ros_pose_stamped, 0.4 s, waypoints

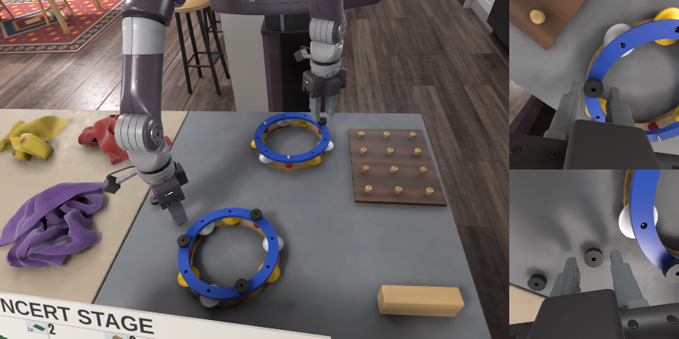R 582 -232 41, -1 0 -100, 78 63 0, 38. L 268 82 75, 0 0 -100, 53 -85 0, 33. Base. Camera 976 57 592, -68 -17 -71, -14 98 -10
right_pose: {position: {x: 0.5822, y: -0.2324, z: 0.0409}, orientation: {x: -0.432, y: -0.902, z: 0.000, w: 0.003}}
right_gripper: {position: 0.0385}
left_pose: {position: {x: 0.2684, y: 0.0820, z: 0.0748}, orientation: {x: 0.961, y: 0.275, z: 0.001, w: 0.001}}
left_gripper: {position: 0.0330}
base: {forward: 0.0000, left: 0.0000, turn_left: 0.000}

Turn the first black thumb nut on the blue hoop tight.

right_pose: {position: {x: 0.5830, y: -0.2355, z: 0.0154}, orientation: {x: -0.432, y: -0.902, z: 0.000, w: 0.002}}
left_pose: {position: {x: 0.2679, y: 0.0823, z: 0.0548}, orientation: {x: 0.960, y: 0.281, z: 0.000, w: 0.000}}
base: {forward: 0.0004, left: 0.0000, turn_left: 0.000}
